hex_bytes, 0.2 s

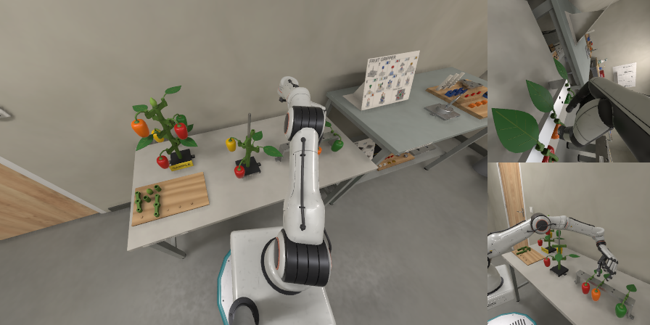R 393 635 699, 22 82 -53, 94 -4 32, 21, tips 22 37 177, 22 98 178, 9 62 105, -14 57 94, -30 56 84. Base. Camera 802, 0 80 60, 100 0 0

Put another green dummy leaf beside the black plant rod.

82883183A7F68007D8DD18018017FE80180C7FE7F380080D8008007FF8117F5803800800800
